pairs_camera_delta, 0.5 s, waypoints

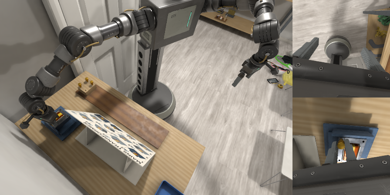R -491 138 841, -7 57 82, -95 -29 12, 19. L 517 -95 866, -7 57 82, -84 42 -36, 110. Base. Camera 901, 7 -57 -82

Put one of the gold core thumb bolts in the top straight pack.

R: position x=+0 y=-1 z=+2 rotation rx=-4.7 ry=+38.7 rz=+55.7 grip=-19 | L: position x=+0 y=+0 z=+0 | base forward=+0 left=+0 turn_left=+0.0
